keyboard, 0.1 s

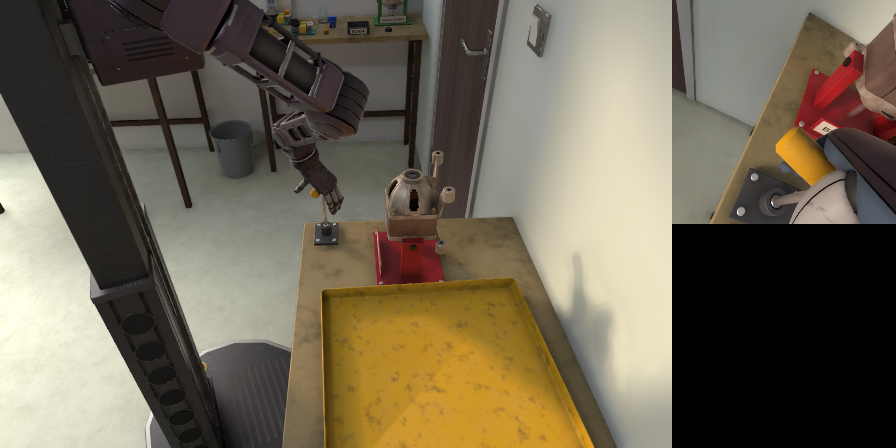R -74 664 934, -29 93 21, 92 33 -21, 81, tips 13 -12 103, 18 82 106, 3 89 105, -12 87 102, -21 83 88. Base. Camera 767, -3 62 78, 100 4 0

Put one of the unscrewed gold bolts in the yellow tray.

> d1 r2 ring 0 1 0
